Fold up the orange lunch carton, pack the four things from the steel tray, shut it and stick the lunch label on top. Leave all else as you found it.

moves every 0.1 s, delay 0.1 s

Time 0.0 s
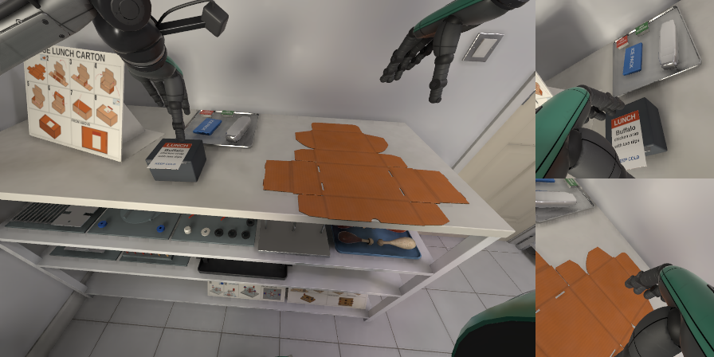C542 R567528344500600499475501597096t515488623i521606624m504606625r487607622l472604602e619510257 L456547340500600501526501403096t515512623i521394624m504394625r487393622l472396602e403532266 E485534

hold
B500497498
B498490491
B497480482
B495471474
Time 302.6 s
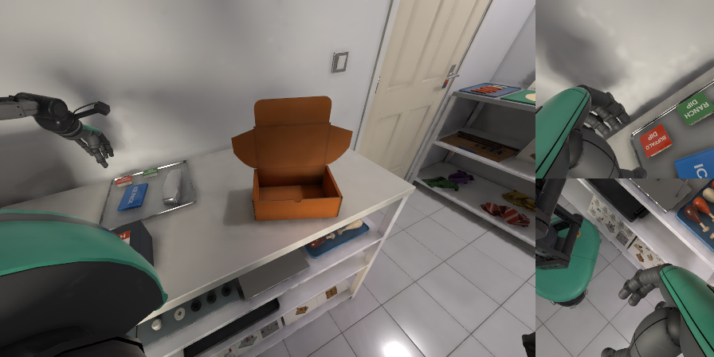C538 R602602251506587452433540563060t515509624i524585625m506585625r491541566l478539559e618550178 L362578381499600499543500409055t515488624i521418625m504418625r488418622l472415610e387516277 E532533

R500520500e502525499 L500520500e501523499
R500519500e501524499 L500518500e501523499
R500514500501500500500e502522499 L500514499e501521498
R500508500e501518499 L499508499e501517497
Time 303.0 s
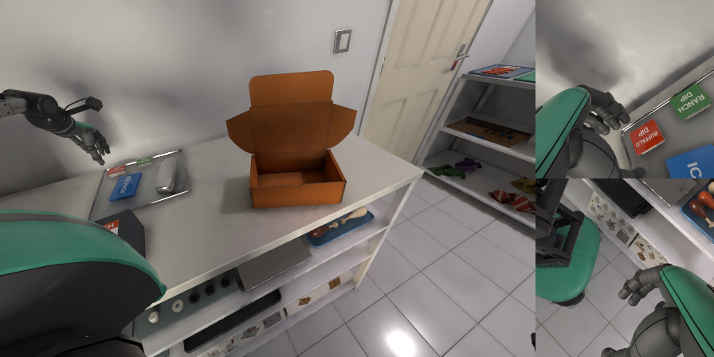C540 R600600248506587452433540563060t515509624i524585625m506585625r491541566l478539559e616548175 L360576378500600500543500410055t515488624i521418625m504418625r488418622l472415610e386514274 E532533

R500502499e500510500 L499502499501500499500e499510498
hold
R499500499 L500500499500500500500
R499501500
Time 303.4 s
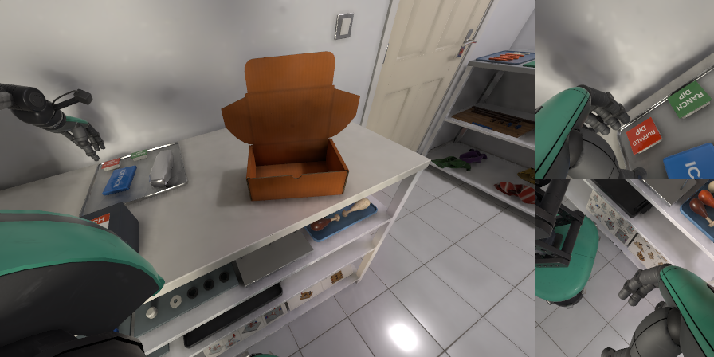C541 R599596246507588453433539563060t515509624i524585625m506585625r491541566l478539559e615548173 L359573375500600501543500410055t515488624i521418625m504418625r488418622l472415610e384514270 E532533

hold
L500505503t500498500i500501500m500501500r500501500l500501500
L497514509
L495522512500501500500
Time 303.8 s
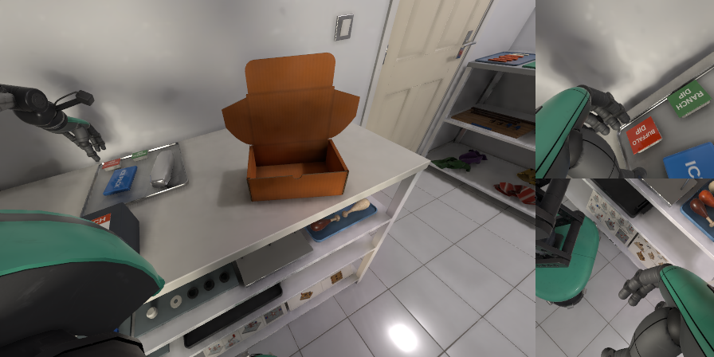C541 R598597247506588453433539563060t515509624i524585625m506585625r491541566l478539559e615548173 L359574376500600500543500410054t515488624i521419625m504419625r488418622l472416610e384516273 E532533

L495526512m500501500l500501499
L496525509
L498522504
L500518500
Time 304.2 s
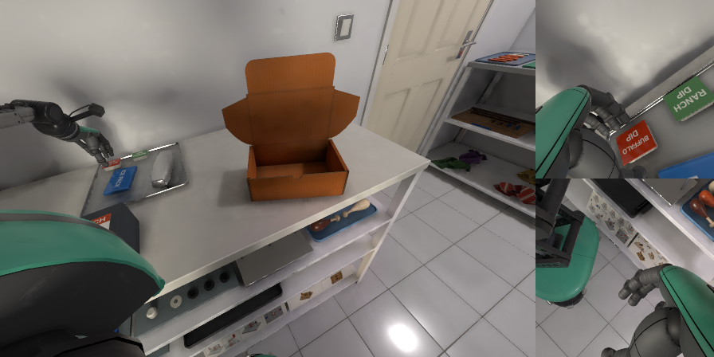C541 R598597247506588453433539563060t515509624i524585625m506585625r491541566l478539559e616548173 L357584380500600500542500409052t515487624i521419625m504419625r488419622l473418609e385520277 E532533

L500515499
L500511500
hold
L500503499499500500500
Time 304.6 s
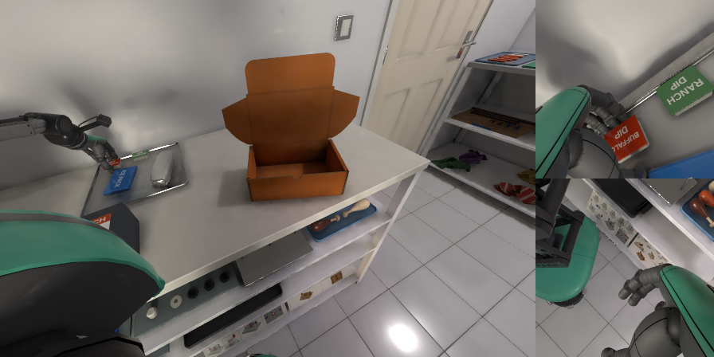C541 R598597247506588453433539563060t515509624i524585625m506585625r491541566l478539559e616548173 L356590381500600501542501409052t515487624i521419625m504420625r488419622l472417609e385522279 E532533

hold
L500503500t500496500i500505500m500504500r500505500l500506500
Lt500495500l500507500
Lm500504500r500505500l500507500
Lt500496500i500505500m500504500r500505500l500506500
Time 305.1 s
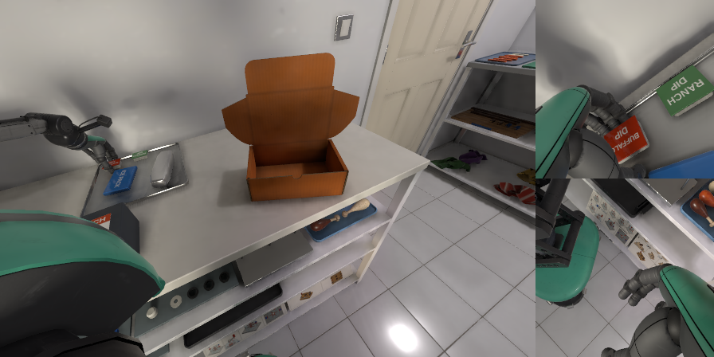C541 R598597247506588453433539563060t515509624i524585625m506585625r491541566l478539559e615548173 L356590381500600501542501409046t515484624i521421625m504423625r488423622l472423609e385522279 E532533

Lt500496500m500504500r500506500l500506500
Li500505500m500504500r500506500l500506500
Lt500496500m500504500r500506500l500505500
Lt500496500i500505500m500504500r500506500l500505500
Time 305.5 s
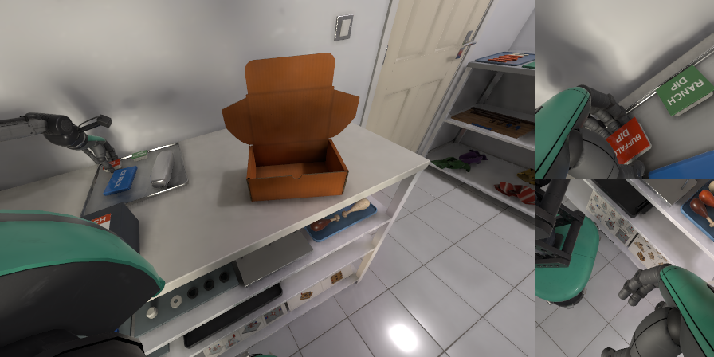C541 R598597247506588453433539563060t515509624i524585625m506585625r491541566l478539559e615548174 L356590381500600501542501409040t515480624i521424625m504428625r488430622l472431609e385522279 E532533

Lt500496500m500504500r500506500l500505500
Lt500499500i500505500m500504500r500506500l500505500
Lt500501500i500505500m500501500r500501499l500504500
Li500505500m500499500l500504500
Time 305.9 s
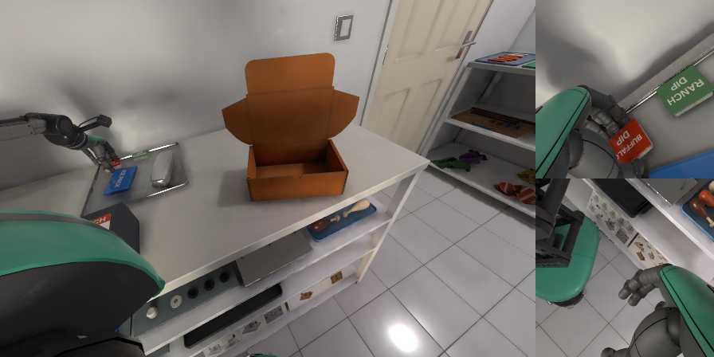C541 R598597247506588453433539563060t515509624i524585625m506585625r491541566l478539559e615548174 L356590381500600500542500409035t515480625i521427625m504432625r487435622l472437609e385522279 E532533

Lt500499500i500505500l500504500
Li500506500l500504500
Li500506500l500504500
Lt500497500i500502500
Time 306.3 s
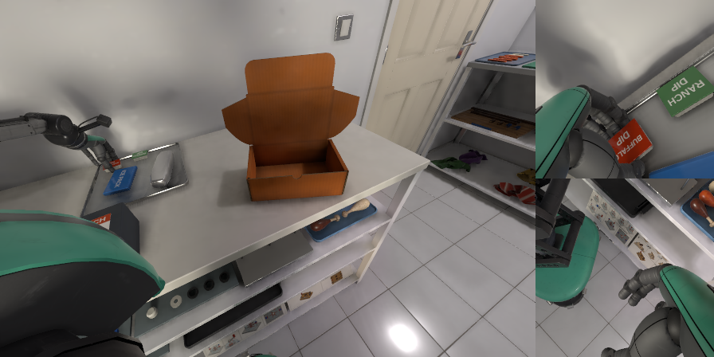C541 R598597247506588453433539563060t515509624i524585625m506585625r491541566l478539559e615548174 L356590381500600501542501409036t515480625i521429626m504431625r488434621l472442609e385522279 E532533

Lt500491499i500504499m500501500l501492500
Lt501485497i500508498m500503499r500501500
Lt501481496i500511497m500504499r500502499
Lt501483496i500512497m500505499r500503499
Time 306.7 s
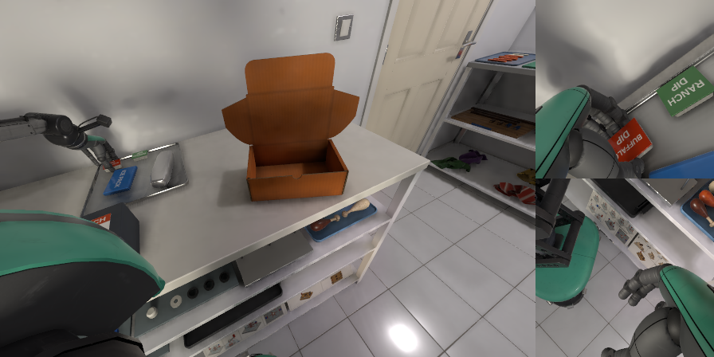C541 R598597247506588453433539563060t515509624i524585625m506585625r491541566l478539559e615548174 L356590381500600501542501409033t516478624i521429626m504431625r488434622l473437609e385522279 E532533

L501502499i499513497m500506499
L501496499t500483496i499512498
L500485499i499513497
L500467500
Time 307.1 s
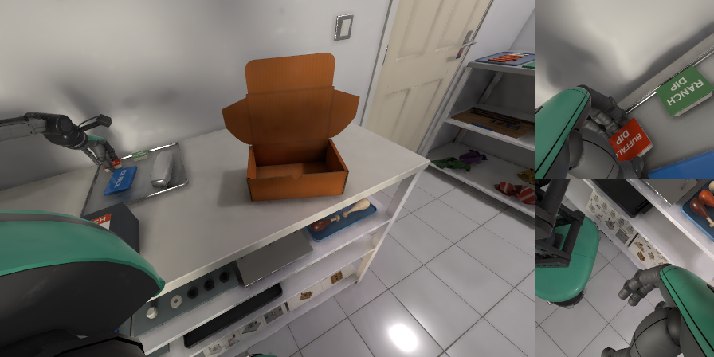C541 R598597247506588453433539563060t515509624i524585625m506585625r491541566l478539559e616548173 L357589381500600500542500409031t516477624i521430626m504432625r487434621l473434609e385522278 E532533

L500462500
L500476499
L500492500
hold
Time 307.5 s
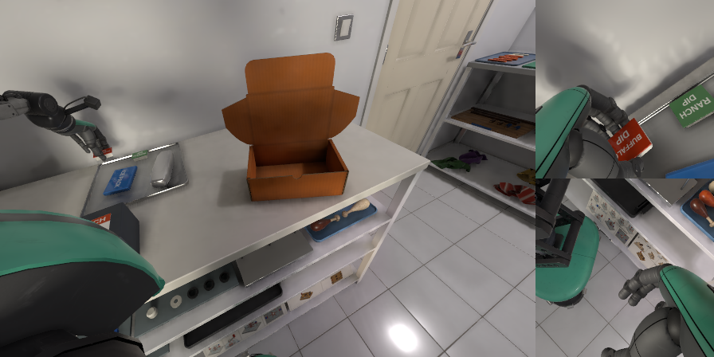C541 R598597247506588453433539563060t515509624i524585625m506585625r491541566l478539559e615548174 L357577381500600500542500409031t515477624i520430626m504432625r487434621l473434609e385519277 E532533

hold
hold
L517496494500508500500
L533493489500516500500
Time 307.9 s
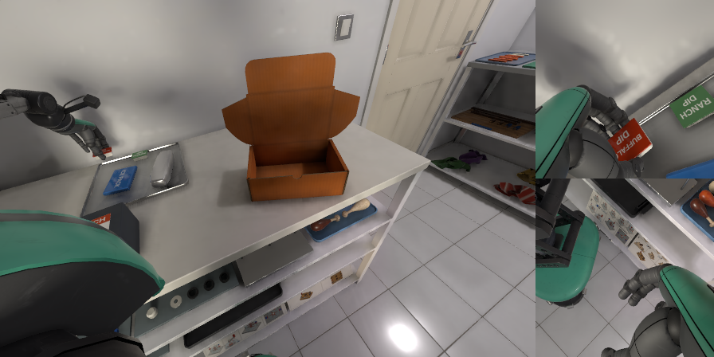C541 R598597247506588453433539563060t515509624i524585625m506585625r491541566l478539559e616548173 L357577381500600500542500409031t515477624i520430626m504432625r487434621l473434609e385519277 E532533

L540491486500519500500
L541490487500519499500
L541491487500520499500
L540492487500520499500
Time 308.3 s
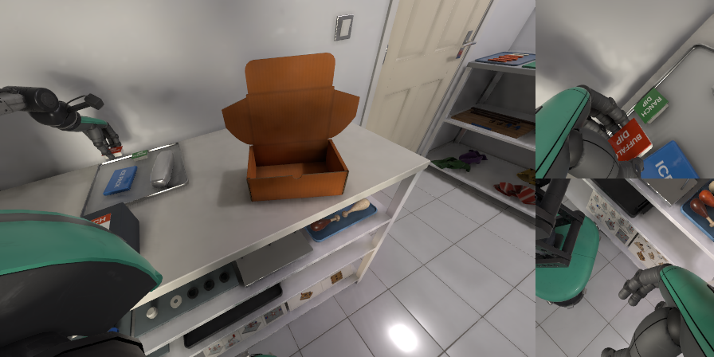C541 R598597247506588453433539563060t515509624i524585625m506585625r491541566l478539559e616548173 L374573376500600500515500401031t515477624i520430626m504432625r487434621l473434609e383515267 E532533

L540492487500519499500
L541491487500519499500
L541490487499519500500
L541491488499520500500
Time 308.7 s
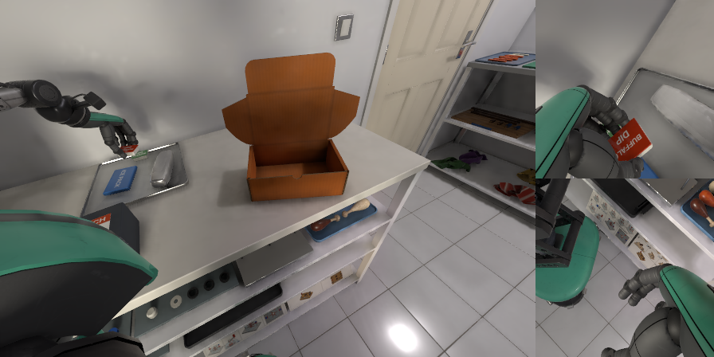C541 R598597247506588453433539563060t515509624i524585625m506585625r491541566l478539559e616548173 L391570370500600500487500401031t515477624i520430626m504432625r487434621l473434609e382515263 E532533

L540492488500520499500
L539492488500519499500
L537494487500519499500
L537496488500519499500
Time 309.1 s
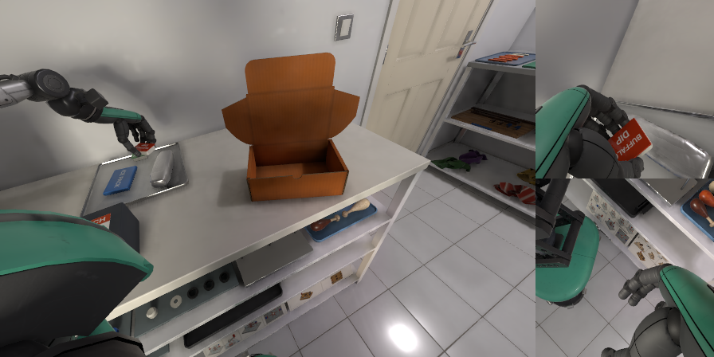C541 R598597247506588453433539563060t515509624i524585625m506585625r491541566l478539559e616548173 L406567366499600500463500407031t515477624i520430626m504432625r487434621l473434609e381517262 E532533

L535497489499519499500
L534498490499519500500
L533499490500519500500
L533500489500519499500
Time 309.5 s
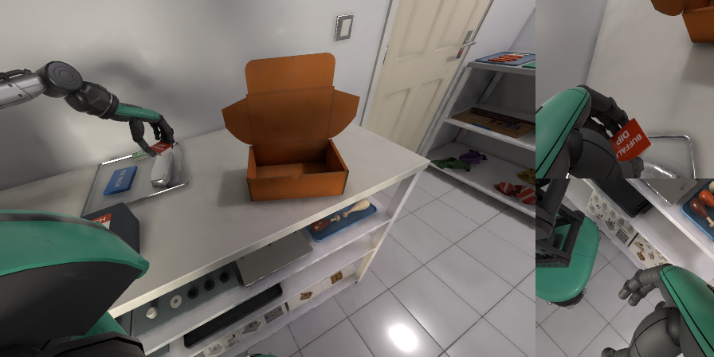C541 R598597247506588453433539563060t515509624i524585625m506585625r491541566l478539559e616548173 L421566361499600500438499421031t515477624i520430626m504432625r487434621l473434609e381520264 E532533

L533500489500519499500
L533499490500519499500
L532499490499519500500
L532500490499519500500t499483496i500511497m500505498
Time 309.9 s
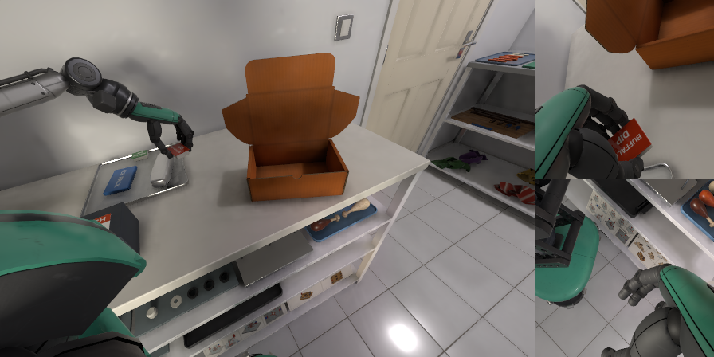C541 R598597247506588453433539563060t515509624i524585625m506585625r491541566l478539559e616548173 L435566357500600501419500442031t515477624i520430626m504432625r487434621l473434609e381523269 E532533

L533500490500519499500
L533500489500518499500
L533499489500518500500
L534499489500519500500
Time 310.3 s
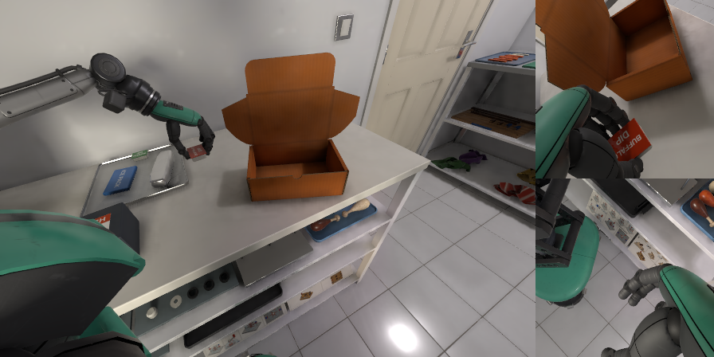C541 R598597247506588453433539563060t515509624i524585625m506585625r491541566l478539559e616548173 L451566352500600500405500470031t515477624i521430625m504432625r487434621l473434609e384528279 E532533

L539500489500518500500
L545500489500516499500
L550500491500511499500
L552500492500505500500
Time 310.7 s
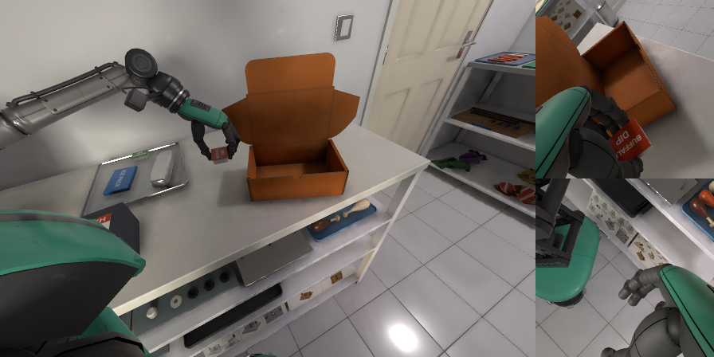C541 R598597247507588453433539563060t515509624i524585625m506585625r491541566l478539559e616548173 L469566347500600500400500495031t515477624i521430625m504432625r487434621l473434609e390534291 E532533

L553500493
L551503494
L543516495
L532531497
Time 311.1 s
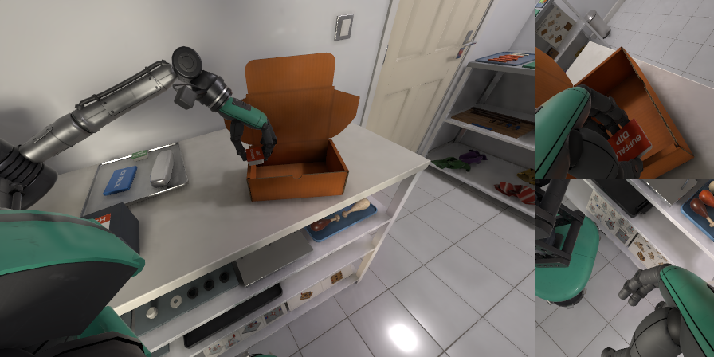C541 R598597247507588453433539563060t515509624i524585625m506585625r491541566l478539559e616548173 L491567345499600500400499497031t514477624i521430625m504432625r487434621l473434609e401542304 E532533

L517542500500500499500
L505546501
L499540502
L498529501t501487497i500508498m500504498
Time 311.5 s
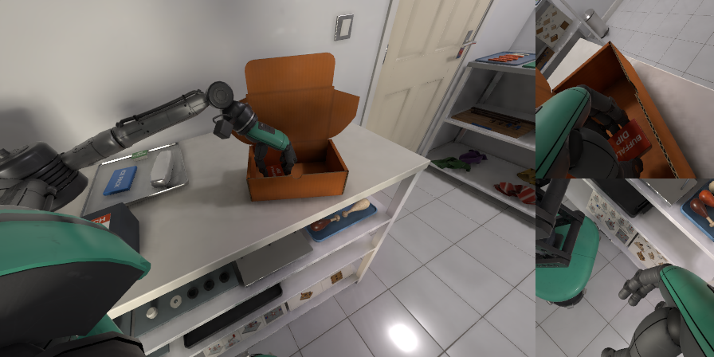C541 R598597247506588453433539563060t515509624i524585625m506585625r491541566l478539559e616548173 L498585345500600500400500497031t514477624i521430625m504432625r487434621l473434609e402546304 E532533

L499516501t500495500i500503500m500501500r500501500
Lt500501500i500499500m500499500r500499500
Lm500498500r500498500l500498500
Lt500502500i500498500m500498500r500498500l500497500
